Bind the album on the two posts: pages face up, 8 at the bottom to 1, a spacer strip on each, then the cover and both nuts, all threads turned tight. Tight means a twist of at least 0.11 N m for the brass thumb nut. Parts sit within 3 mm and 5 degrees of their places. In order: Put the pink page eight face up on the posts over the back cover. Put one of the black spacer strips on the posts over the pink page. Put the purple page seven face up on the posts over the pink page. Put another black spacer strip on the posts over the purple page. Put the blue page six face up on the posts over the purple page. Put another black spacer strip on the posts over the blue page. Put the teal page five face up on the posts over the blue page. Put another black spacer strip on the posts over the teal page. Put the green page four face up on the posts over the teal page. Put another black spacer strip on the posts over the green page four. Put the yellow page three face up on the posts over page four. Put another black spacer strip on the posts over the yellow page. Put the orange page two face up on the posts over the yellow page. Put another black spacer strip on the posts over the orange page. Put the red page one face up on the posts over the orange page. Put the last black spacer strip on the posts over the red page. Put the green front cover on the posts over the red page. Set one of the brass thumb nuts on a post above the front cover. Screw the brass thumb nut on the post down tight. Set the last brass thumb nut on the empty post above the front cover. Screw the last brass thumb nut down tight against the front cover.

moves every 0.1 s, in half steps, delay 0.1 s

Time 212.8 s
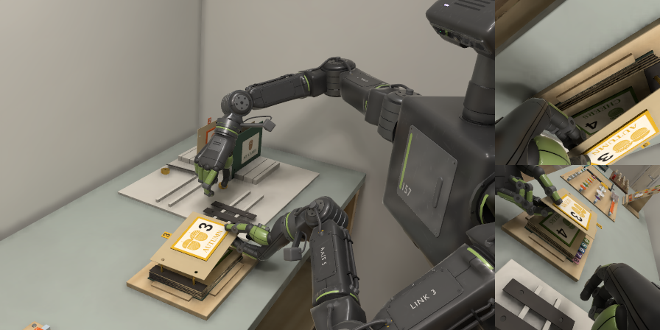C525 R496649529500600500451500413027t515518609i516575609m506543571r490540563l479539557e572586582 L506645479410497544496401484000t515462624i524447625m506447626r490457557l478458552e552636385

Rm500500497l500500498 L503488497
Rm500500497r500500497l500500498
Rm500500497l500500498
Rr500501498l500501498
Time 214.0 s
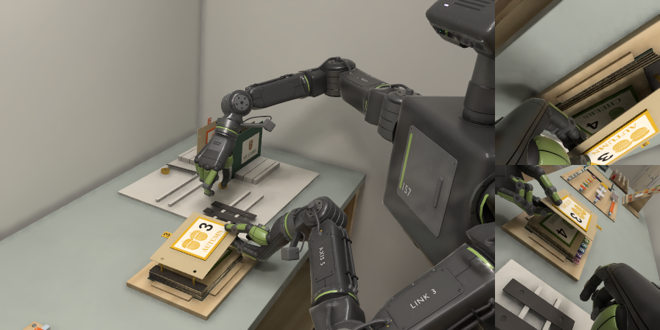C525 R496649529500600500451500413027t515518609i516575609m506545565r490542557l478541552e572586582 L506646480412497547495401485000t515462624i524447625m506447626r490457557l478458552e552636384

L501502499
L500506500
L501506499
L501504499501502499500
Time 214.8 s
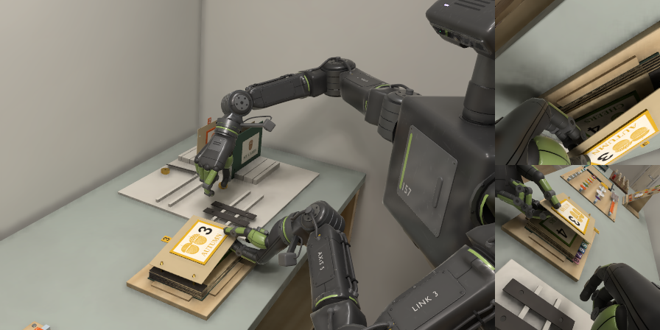C525 R496648529500600500451500413027t515518609i516575609m506545565r490542557l478541552e572586582 L506648479412498547492402482000t515462624i524447625m506447626r490457557l478458552e553637383

hold
L501498499501500501500
Rt501499497i500500498m500499510r500498509l500498507 L501498499503500500500
Rt501502499i500503500 L503498497510500495500
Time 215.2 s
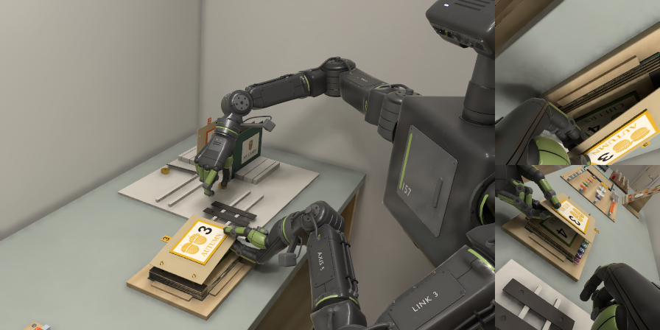C525 R496649529500600500451500413026t516518609i516575609m506544567r490541559l478540554e572586582 L506648480412498547492402481000t515462624i524447625m506447626r490457557l478458552e553637383

Rt500502497i500498498m500500506r500499505l501499505 L501496496515500492500t501494498i499503499m500502499
Rt501504499i501494500m500500502r500500502l501500502 L501496496513500495500t500498500i500501500m500501500
Rt501504499i501494499 L501496499504500498500t500501500i500499500m500499500
Ri501496500m500500501 L503494503498500496500t500503500i500497500m500497500
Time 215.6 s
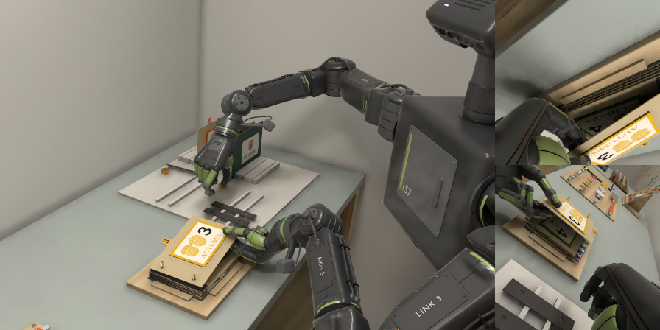C525 R496648529500600500451500413021t517522607i517571608m506543574r490540566l479539559e572586582 L506648479412498547489404474002t515463625i524447626m507446626r490457557l478458552e555638381

R504500498i500498500 L504490507494500489500t500505500i500495500m500495500
R521514504 L507492512491500481500t500506500i500492500m500493500r500500503l500500502
R541532506t500499500i500499500 L511496518488500475500t500503500i500494500r500500504l501502505
R551546507501502501500t500502499i501496499m500500498r500501498l500500498 L519500526485500472500i500497500m500497499r500501503l500501503
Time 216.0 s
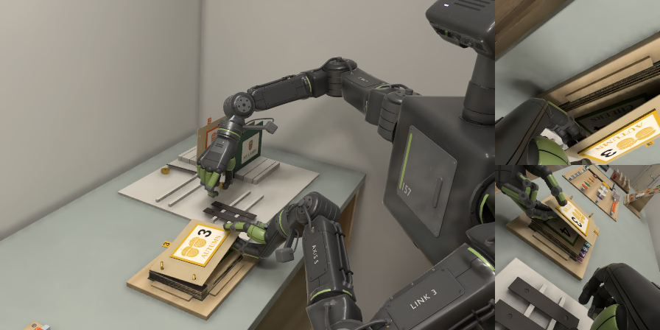C525 R500652530500600500451500413018t517523607i517569608m506544574r490540566l479539560e575587583 L507647482412512546476405480014t515468625i524439626m507439626r490458559l478459554e550634386

R548552507t500500499i500499500m500500499r500501500l500500499 L526502530485500472500m500500499r501503504l501503504
R531548505500502500500t500501500i500501500m500500501l500500501 L531502529489500479500r500502505l501502503e483482547
R513538501m500500501r500500501l500500501 L533502523494500489500e486482533
R503520497 L537502504497500503500r500500502l500500502e500500511
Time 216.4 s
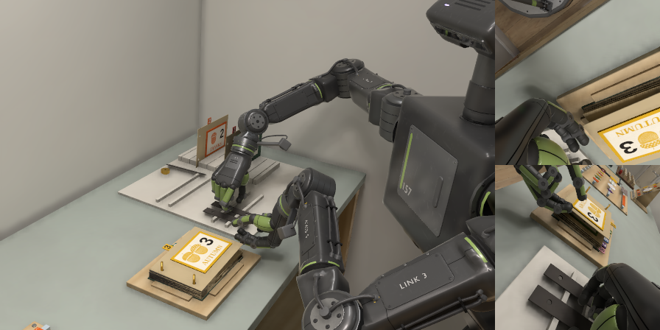C525 R506663532500600500450500413017t517524606i517569608m506543574r490541566l478539560e579587583 L513649488416529545462408488015t515468625i524439626m507439625r490460565l479462558e546630396

L538498480499498516500r500500501e511516491
L530490457498498528500r500500501e513516466
L519486439498498537500
L511486439500498538500
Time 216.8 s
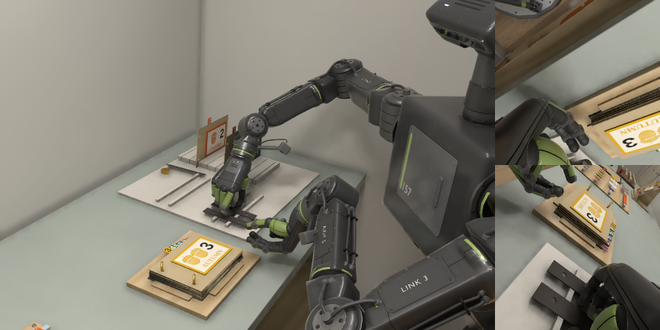C525 R506664532500600500450500413017t517525606i517569607m506544574r490541566l478539559e579587583 L519647480411513544480403489015t515468625i524439626m507439625r490460566l478461559e549633389

Ri499501501 L507490449498498531500
L505492472499498518500
hold
L501498499
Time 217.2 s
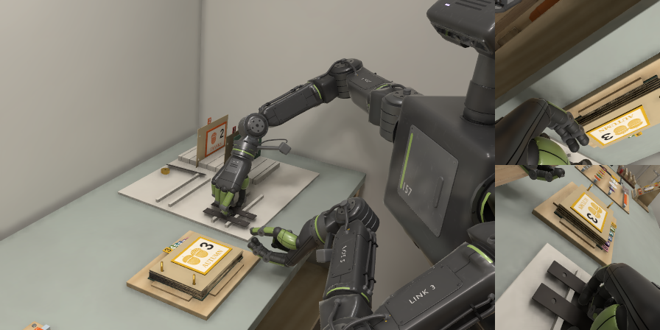C525 R506663531500600500450500413017t517525606i517569607m506544574r490541566l478539559e579587583 L520645474410500543495401489015t515468625i524439626m507439625r490460566l478461559e550633382

hold
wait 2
R501500499t500505500i500496501
Ri500495500
Ri501495500
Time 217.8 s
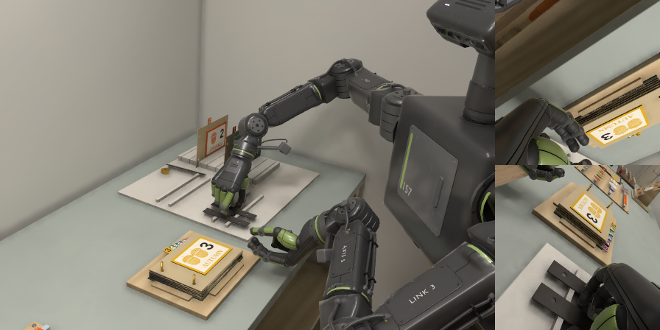C525 R506664531500600500450500413012t517528606i517566608m506543574r490541566l478539559e579587583 L519645474409500543495401489015t515468625i524439626m507439625r490460566l478461559e550633382

Ri501495500
Rt501501500i501495500
R501500499t500502500i500495500
Rt500499499i500499499
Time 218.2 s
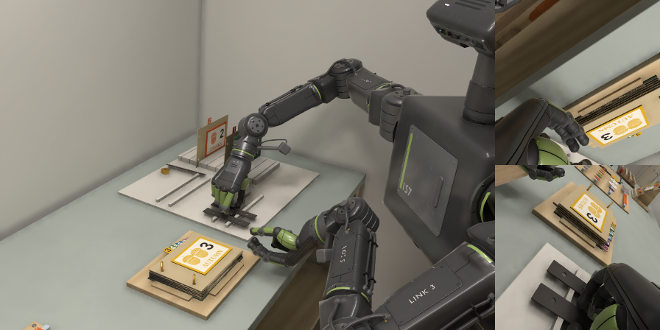C525 R506664531500600500450500413009t517529607i518562608m506543574r490541566l478539559e578587583 L519645474409500542495401489015t515468625i524439626m507439625r490460566l478461559e550633382

Rt500502498i500497498m500500498r500500498l501500499
Rt501505497i501495497m500500497r500500497l501500497
Rm500500497
Rt500506498i501493498m500500497r500500497l501500497
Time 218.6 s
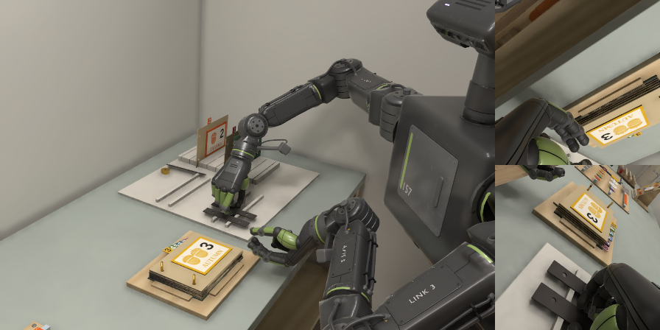C525 R506664531500600500450500413008t518530606i518562608m506543571r490540564l479539557e578587583 L520645474409500543495401489015t515468625i524439626m507439625r490460566l478461559e550633382

Rm500500497r500500497
R501498499i501493497m500500497l501501498
R501494499m500500497r500500497l500500498
R500484500
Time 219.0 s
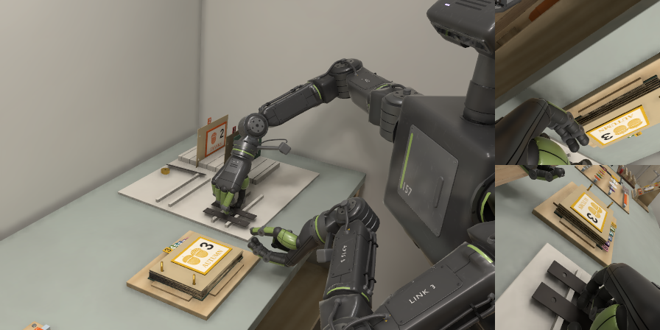C525 R506663531500600500450500413008t518530607i518562608m506544568r490540561l479540554e579587583 L519645474409500543495401489015t515468625i524439626m507439625r490460566l478461559e550633382

R501464499m500500497r500501497l500500498
R501446493
R490442466m500500497r500501498l500501498
R477448437500498500500
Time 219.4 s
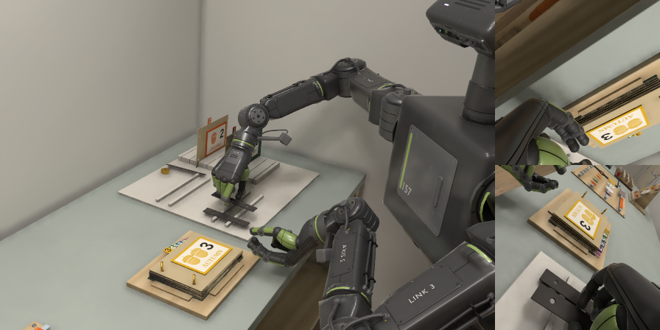C525 R505654529500600500450500413008t518530607i518562608m506544564r490541558l479540552e579587584 L520645474409500543495401489015t515468625i524439626m507439625r490460566l478461559e550633382

R466462411
R460476399500498500500m500502499r499501499l500501499
R457482394e408492466 Le499500504
R460484394499498501500e408488458
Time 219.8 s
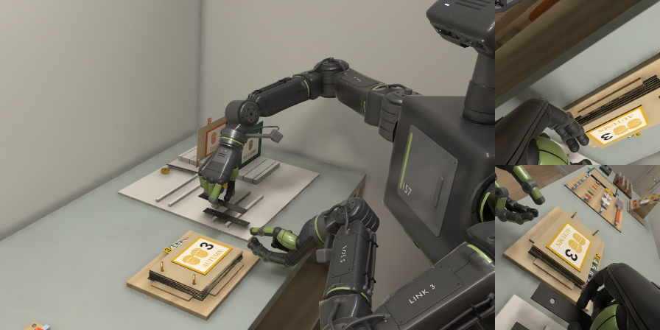C525 R497648508500600500451500413009t518530607i518562608m506545563r490542557l478541551e562586578 L519645474409500542495401489015t515468625i524439626m507439625r490460566l478461559e550633382

R461484395499496501500e411488452
R463486397
R464490395
R468498394
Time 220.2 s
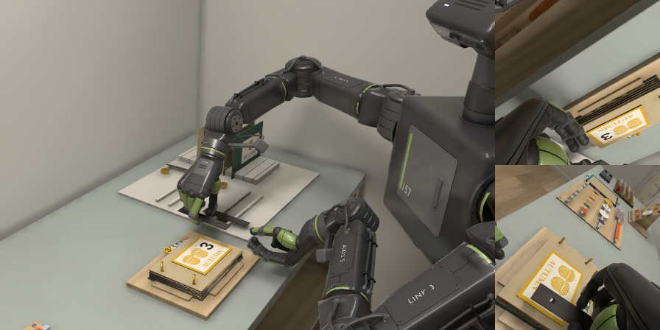C525 R488646486500600500453500412009t518530607i518562608m506546563r490542556l478541551e543584566 L519645474409500543495401489015t515468625i524439626m507439625r490460566l478461559e550633382

R475506395
R483514404500498503500e440502433
R490516423e453502439
R495512444e469504457
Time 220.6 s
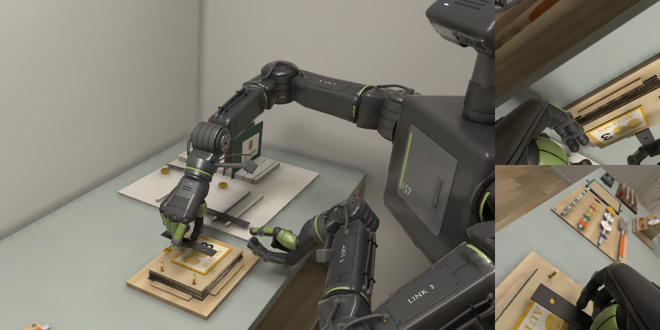C525 R483649465499600500454500411009t518530607i518562608m506546563r490542556l478541551e529584551 L519645473409500542495401489015t515468625i524439626m507439625r490460566l478461559e550633382

R498506470e485504478
R501500490
hold
hold
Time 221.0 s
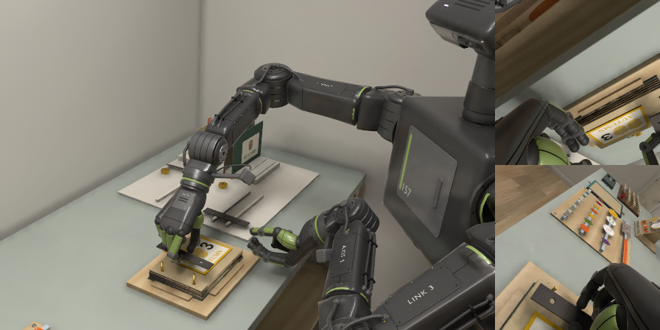C525 R482650461499600499454499411009t518530607i518562608m506546563r490542556l478541551e527585548 L519645474409500543495401489015t515468625i524439626m507439625r490460566l478461559e550633383

hold
hold
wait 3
R495502485500500494500
R489506471500500492500
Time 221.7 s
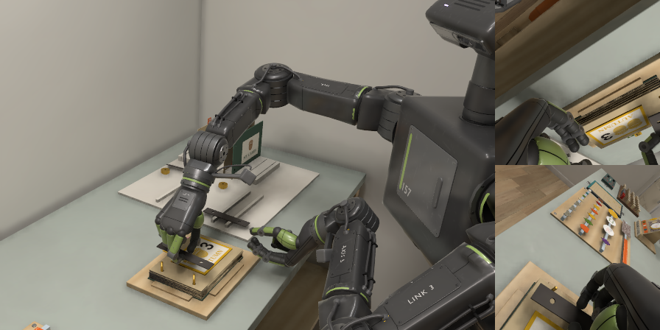C525 R482650461499600499454499411009t518530607i518562608m506546563r490542556l478541551e527585547 L519645474409500543495401489015t515468625i524439626m507439625r490460566l478461559e550633383

R486506468500500492500
R489504476500500494500
R497504489
R501506496
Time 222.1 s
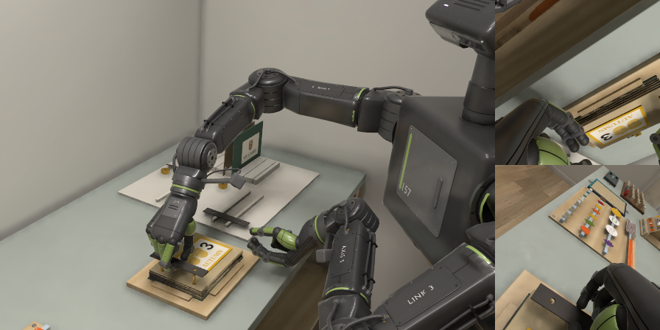C525 R480652455505600499454502411009t518530607i518562608m506546563r490542556l478541551e524587542 L519645473409500542494401489015t515468625i524439626m507439625r490460566l478461559e550633383

R503508500
R503510500
R501510499t499506496r500501499l500501500
R503510497
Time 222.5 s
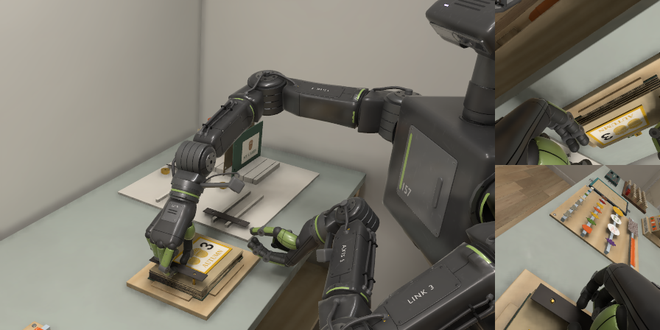C525 R480654456505600499454502411009t518530607i518562608m506546563r490542556l478541551e523588542 L519645474410500543495401489015t515468625i524439626m507439625r490460566l478461559e550633383

R503506497
hold
hold
R501506499
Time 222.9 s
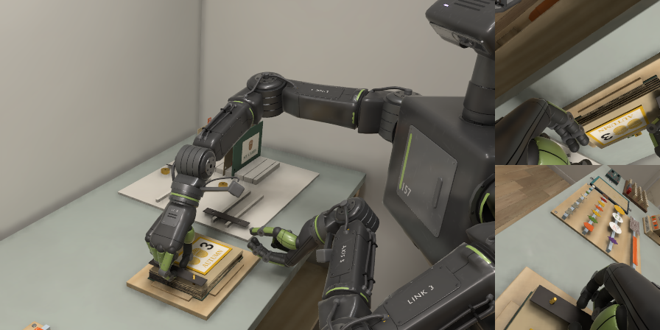C525 R480655455505600499454502411009t517530607i518563608m506546563r490543556l478542551e523588541 L519645474409500543495401489015t515468625i524439626m507439625r490460566l478461559e550633383

R501514499t499504498i501494498
Rt500501499i500498499
Rt500499500i500501500
Rt500496501i500503500
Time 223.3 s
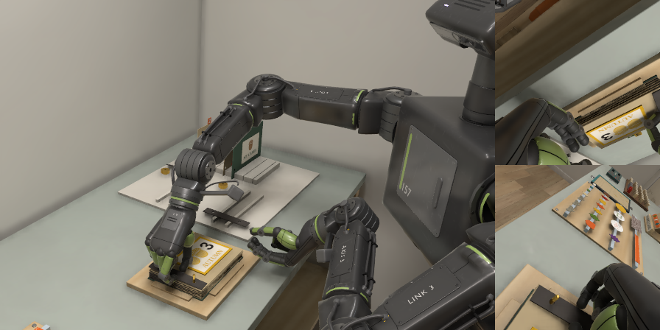C525 R479658456505600499454502411009t517530607i518563608m506546563r490543556l478542551e523590541 L519645474409500543495401489015t515468625i524439626m507439625r490460566l478461559e550633383

R504492498t499494501i499506500
R504480498t500494500i499507500m500499505r500498504l501498503
R501466499m500498507r500499504l500499503
R501460499t500499499m500498507r500498507l500499504e499476501
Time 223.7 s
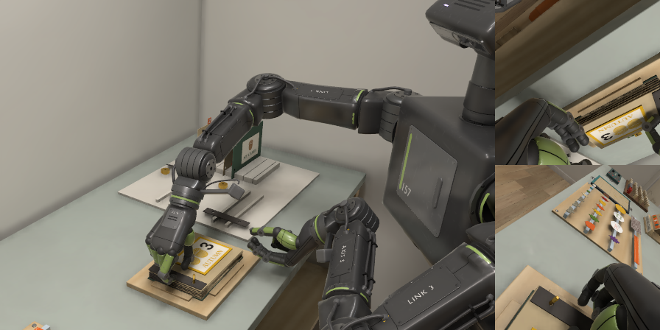C525 R480655455505600499454501411018t517524607i517569608m506545565r490542558l478541552e524588542 L519645474409500543495401489015t515468625i524439626m507439625r490460566l478461559e550633383

R503462500501500499500m500500506l500499502
R503476500m500500505r500500504l501498504
Rr500500502
R503498497r500500502l501499503
